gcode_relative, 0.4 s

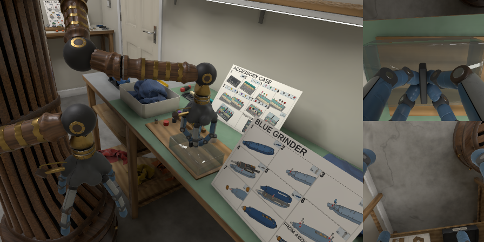R 503 -304 56, 0 0 -100, 0 100 0, 195, tips 0 -110 179, 109 0 179, 0 109 179, -109 0 179. L 716 84 95, -1 1 -100, -99 -12 1, 13, tips 0 17 177, 16 -3 177, 2 -16 177, -16 3 176. Base. Camera 903 -734 663, -26 83 -50, 94 34 7

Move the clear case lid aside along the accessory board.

T2 G91 G1 X0.3 Y-1.0 Z-6.7 A0.0 B0.0 C0.0 S0.0
T2 M100 (index) 0.1 1.1 0.0
T2 M100 (middle) -0.9 -0.1 -0.8
T2 M100 (ring) 0.0 -1.1 0.0
